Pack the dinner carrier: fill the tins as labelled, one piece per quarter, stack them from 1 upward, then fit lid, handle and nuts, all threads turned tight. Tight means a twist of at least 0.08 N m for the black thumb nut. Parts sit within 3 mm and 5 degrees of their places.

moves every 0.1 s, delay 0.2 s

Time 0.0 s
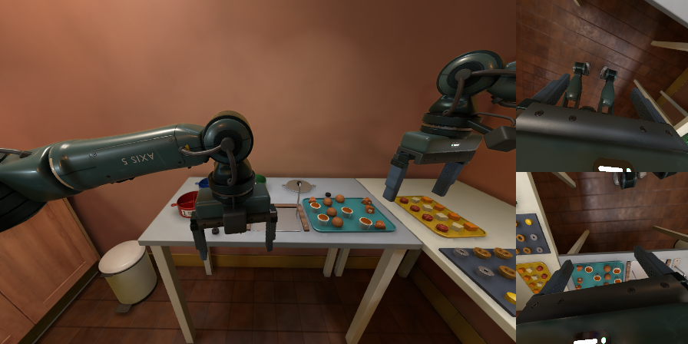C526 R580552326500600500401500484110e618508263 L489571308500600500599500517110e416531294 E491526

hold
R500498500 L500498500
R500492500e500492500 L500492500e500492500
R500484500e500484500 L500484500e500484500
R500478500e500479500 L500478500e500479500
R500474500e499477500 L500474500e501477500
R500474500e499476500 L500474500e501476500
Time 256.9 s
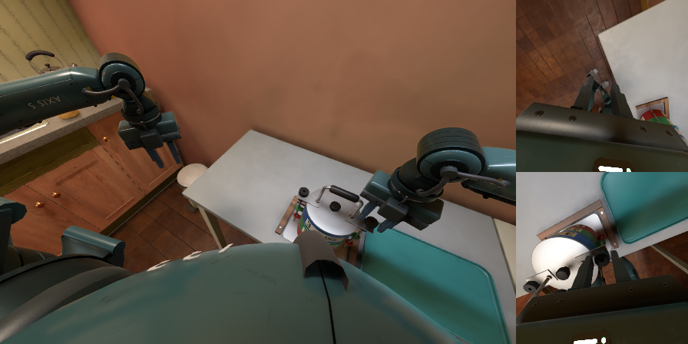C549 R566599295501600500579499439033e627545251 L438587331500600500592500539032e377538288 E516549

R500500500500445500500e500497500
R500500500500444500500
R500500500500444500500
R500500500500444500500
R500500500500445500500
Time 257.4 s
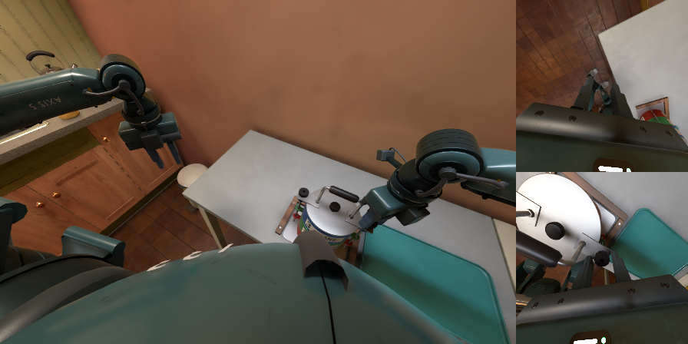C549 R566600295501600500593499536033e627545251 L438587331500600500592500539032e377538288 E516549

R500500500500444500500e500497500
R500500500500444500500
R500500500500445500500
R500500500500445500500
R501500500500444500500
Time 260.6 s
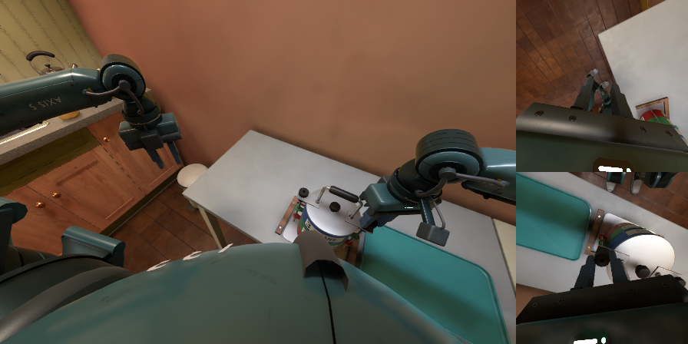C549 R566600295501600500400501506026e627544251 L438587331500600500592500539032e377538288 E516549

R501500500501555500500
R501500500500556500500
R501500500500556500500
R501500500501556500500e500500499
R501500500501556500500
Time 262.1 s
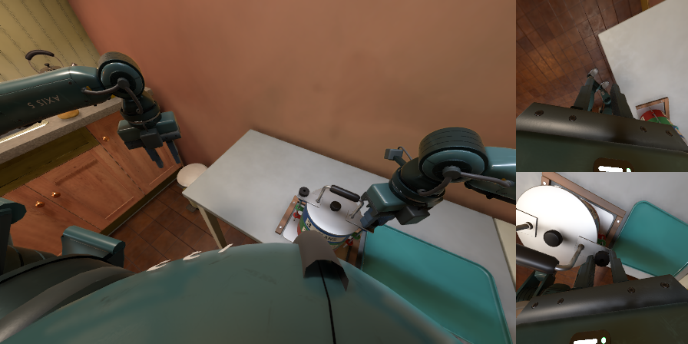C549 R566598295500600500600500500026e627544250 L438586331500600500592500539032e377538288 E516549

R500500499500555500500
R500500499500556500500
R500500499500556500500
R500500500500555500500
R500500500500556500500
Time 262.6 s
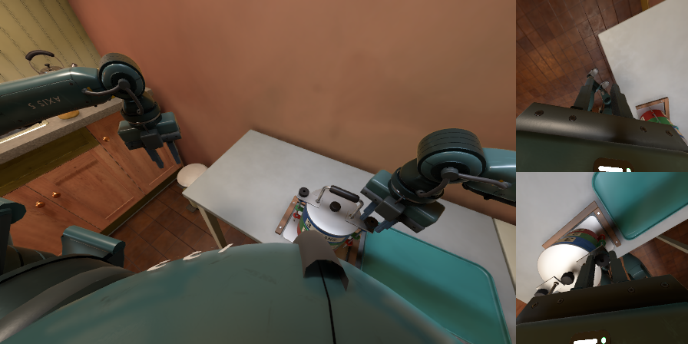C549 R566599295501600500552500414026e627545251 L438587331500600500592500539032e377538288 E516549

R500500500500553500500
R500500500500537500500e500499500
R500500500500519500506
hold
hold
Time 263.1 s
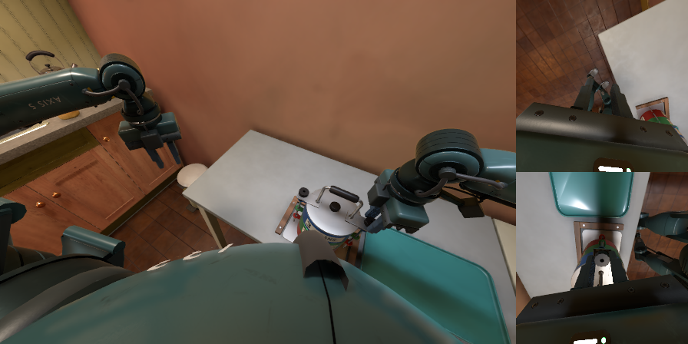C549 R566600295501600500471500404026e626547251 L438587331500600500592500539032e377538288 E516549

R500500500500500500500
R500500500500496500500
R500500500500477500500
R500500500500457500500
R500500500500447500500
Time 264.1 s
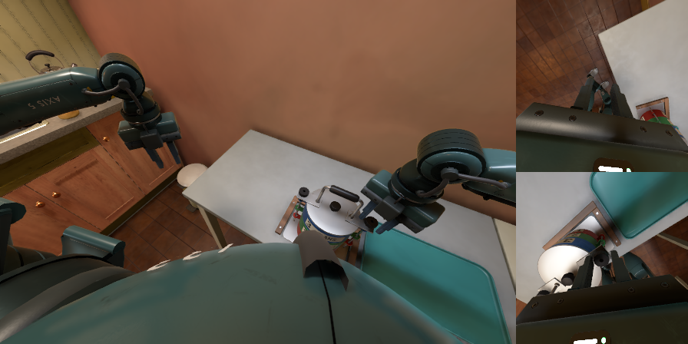C549 R566599295501600500566499425032e627546251 L438587331500600500592500539032e377538288 E516549

R500500500500445500500
R500500500500445500500
R500501500500444500500
R500500500500444500500e500495501
R500500500500444500500
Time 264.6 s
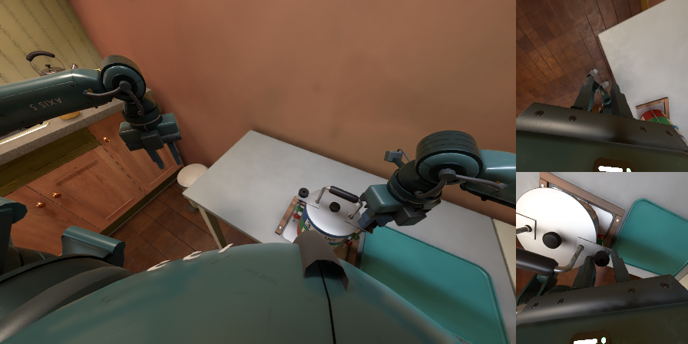C549 R566600295501600500599499517032e627546251 L438587331500600500592500539032e377538288 E516549

R500499500500445500500
R500499500500445500500
R500500500500444500500
R500500500500445500500
R500500500500445500500e500496500
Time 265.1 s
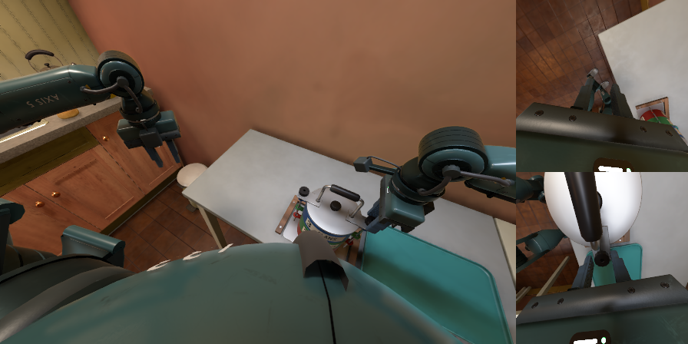C549 R566599295501600500536500593032e627544251 L438586331500600500592500539032e377538288 E516549

R500500500500444500500
R501500500500444500500
R500501500500445500500
R500500500500445500500
R500500500500444500500
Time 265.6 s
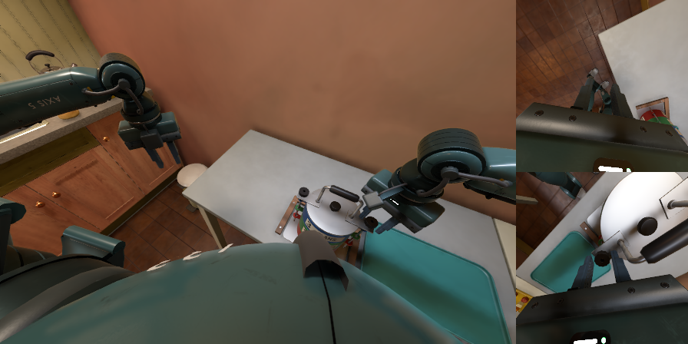C549 R566599295501600500439501579032e627544251 L438587331500600500592500539032e377538288 E516549

R500500500500445499500e500497501
R500500500500444499500
R500500500500444500500
R500500500500444500500
R500500500500447500500e500498500
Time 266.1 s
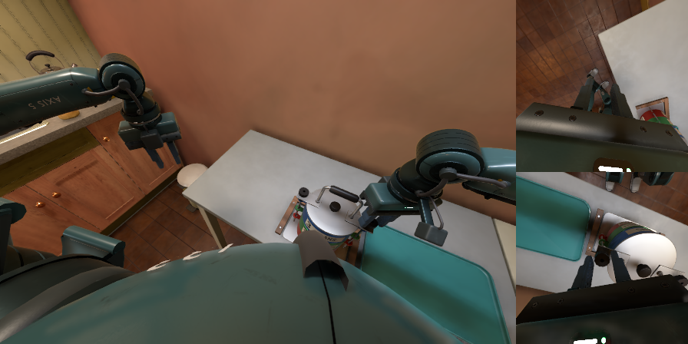C549 R566600295501600500401501489032e627543251 L438587331500600500592500539032e377538288 E516549

R500500500500464500500
R500500500500481500500
hold
hold
R500500500500500500500
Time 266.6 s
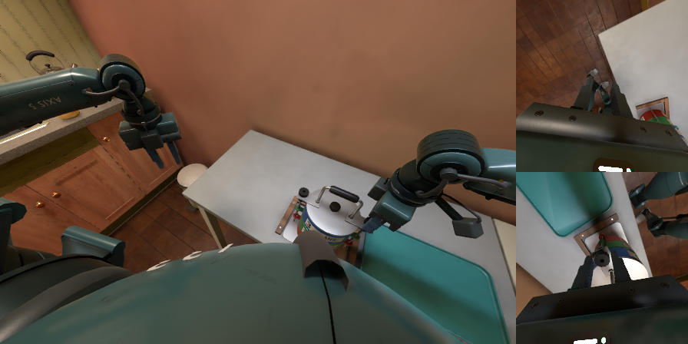C549 R566600295501600500429501429032e627543251 L438587331500600500592500539032e377538288 E516549

R500500500500500500491
hold
hold
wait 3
R500500500500523500500
R500500500500546500500
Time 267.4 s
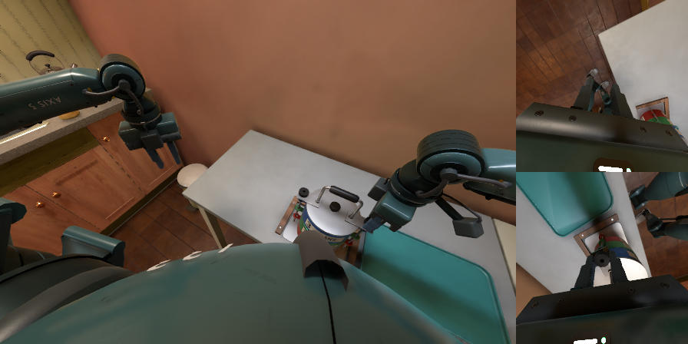C549 R566600295501600500429501429026e627543251 L438587331500600500592500539032e377538288 E516549

R500500500500554500500e501498500
R500500500500555500500
R500500500500556500500
R500500500500556500500
R501500500500556500500
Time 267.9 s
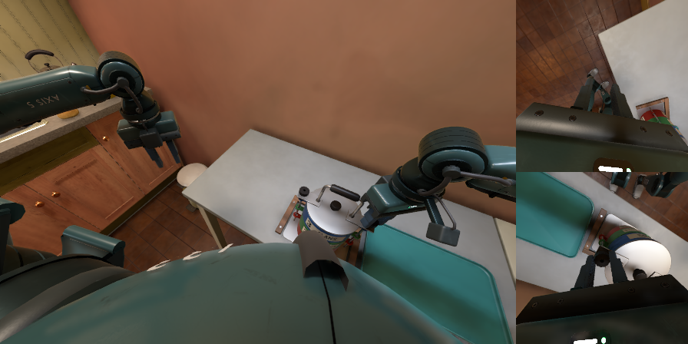C549 R566598295501600500400501495026e627542251 L438586331500600500592500539032e377538288 E516549

R501500500500556500500
R501500500500555500500e500500499
R501500500501555500500
R501500500501556500500
R501500500500556500500e501501499
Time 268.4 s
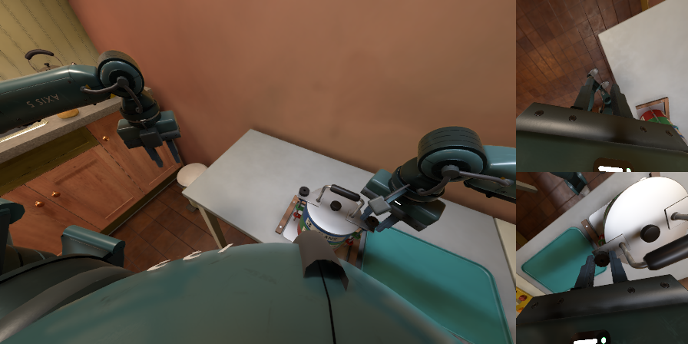C549 R566599295501600499444501583026e627544251 L438586331500600500592500539032e377538288 E516549

R501500500500556500500
R501500500501556500500
R501500500501555500500e500500499
R501500499500556500500
R501500499500555500500
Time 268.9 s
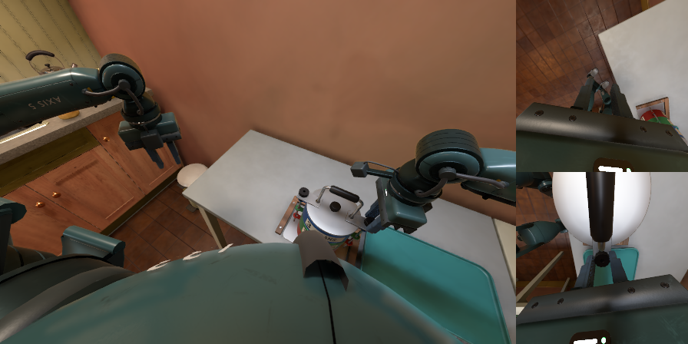C549 R566600295501600500542500591026e627545251 L438587331500600500592500539032e377538288 E516549

R501500499500555500500e500498500
R501500499500556500500
R501500499500556500500
R500500499500556500500
R500500499500555500500
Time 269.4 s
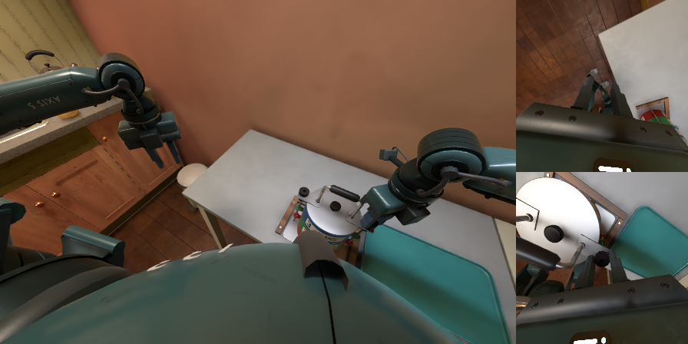C549 R566599295501600500599499511026e627544251 L438586331500600500592500539032e377538288 E516549

R500500499500555500500
R500500499500556500500
R500500499500556500500e500498500
R500500499500556500500
R500500500500556500500
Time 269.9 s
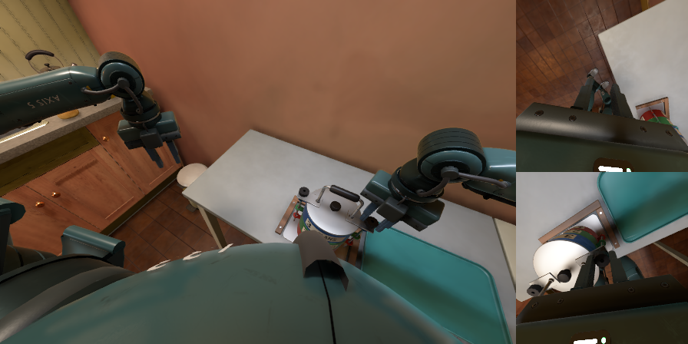C549 R566599295501600500560499420026e627546251 L438586331500600500592500539032e377538288 E516549

R500500500500552500500
R500500500500537500500
R500500500500519500506
R500500500500507500500
hold
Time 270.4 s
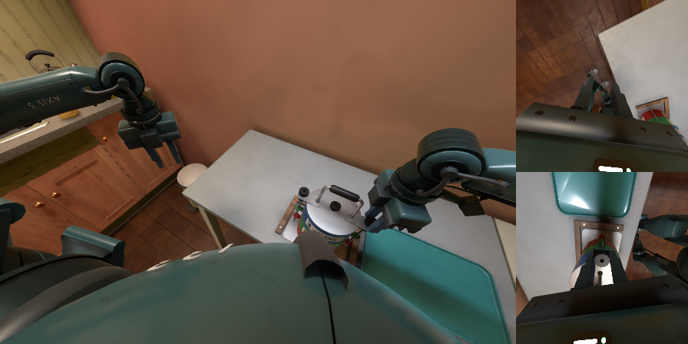C549 R566599295501600500473500404026e627546251 L438586331500600500592500539032e377538288 E516549

hold
R500500500500496500500
R500500500500478500500
R500500500500459500500
R500500500500450500500e500497500
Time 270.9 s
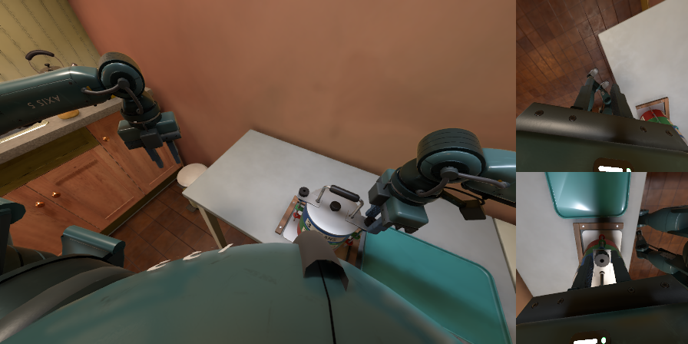C549 R566599295501600500469500405032e627547251 L438586331500600500592500539032e377538288 E516549

R500500500500449500500
R500500500500447500500
R500500500500447500500
R500500500500448500500e501495500
R500500500500447500500
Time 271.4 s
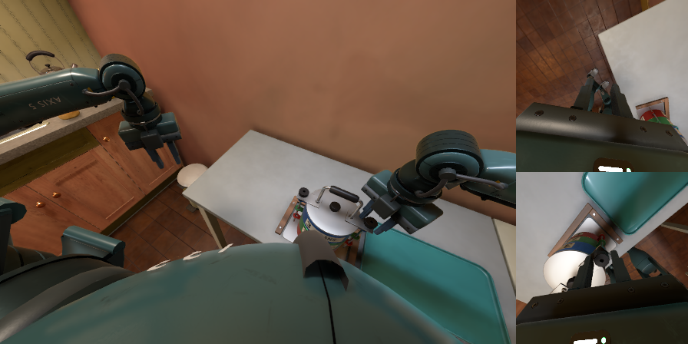C549 R566600295501600500553499415032e627546251 L438587331500600500592500539032e377538288 E516549

R500499500500448500500
R500499500500448500500
R500500500500448500500
R500501500500447500500
R500500500500448500500e500497500
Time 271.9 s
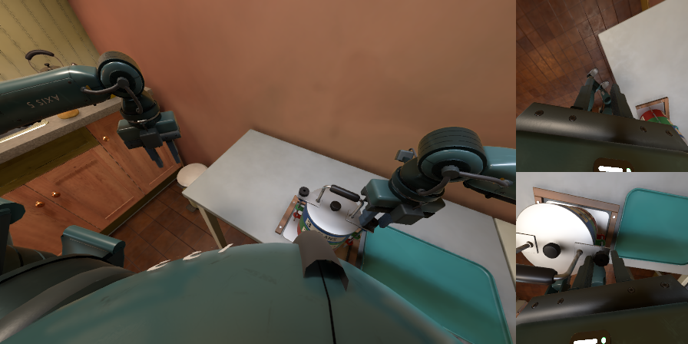C549 R566599295501600500600499495032e627544251 L438586331500600500592500539032e377538288 E516549

R500500500500448500500
R500500500500448500500
R500501499500447500500
R500500500500448500500
R500500500500448500500e500497500
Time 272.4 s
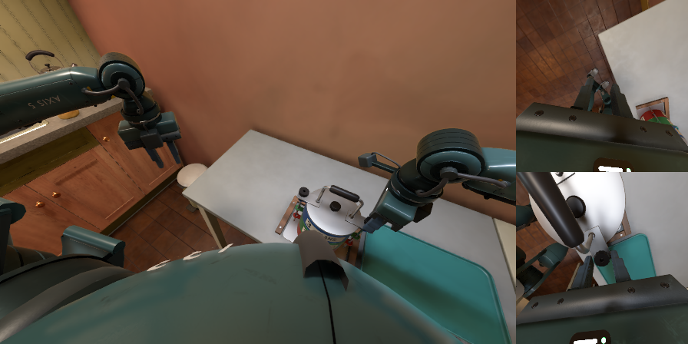C549 R566600295501600500560500580032e627544251 L438587331500600500592500539032e377538288 E516549

R500500500500448500500
R500500500500448500500
R500500500500448500500
R500500500500448500500
R500500500500448500500e499497501
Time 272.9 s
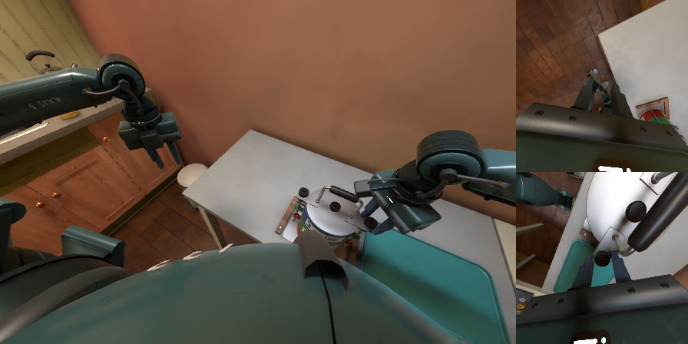C549 R566600295501600500460500591032e627544251 L438587331500600500592500539032e377538288 E516549

R500500500500448499500
R500500500500447500500
R500500500500448500500
R501500500500448500500
R500500500500451500500
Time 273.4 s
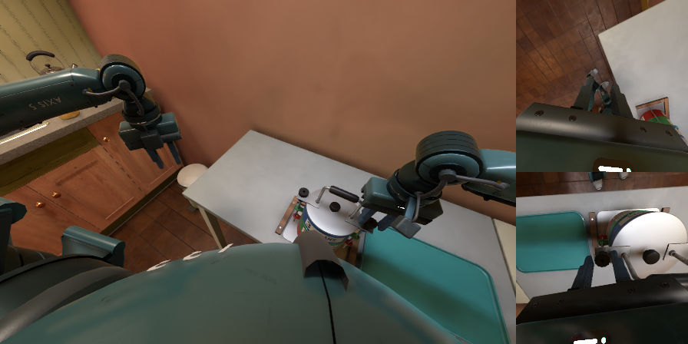C549 R566600295501600500402501518032e627544251 L438587331500600500592500539032e377538288 E516549

R500500500500465500500e499497501
R500500500500482500500
R500500500500493500500
R500500500
hold
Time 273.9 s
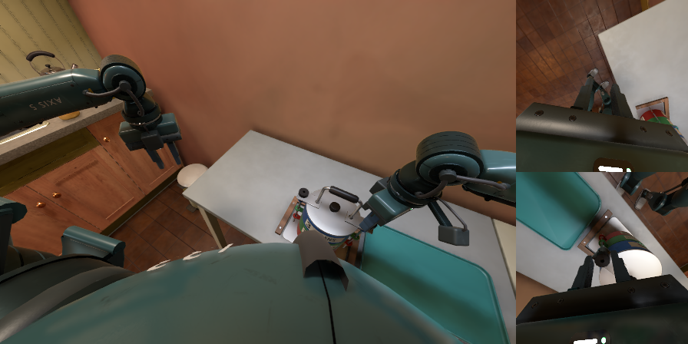C549 R566601295500600500409500458032e627544250 L438587331500600500592500539032e377538288 E516549

R500500500500500499491
R500500500
R500500500500500500500
hold
hold
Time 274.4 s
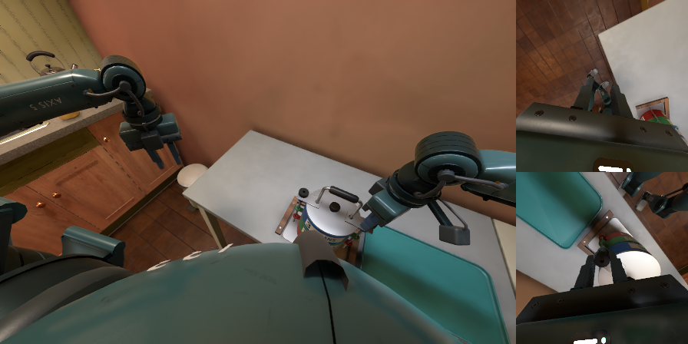C549 R566601295501600500410501456026e627544251 L438587331500600500592500539032e377538288 E516549

hold
R500500500500523500496
R500500500500545500509
R500500500500554500500
R500500501500555500500e501499500
R500500501501555500500
R500500501501554500500
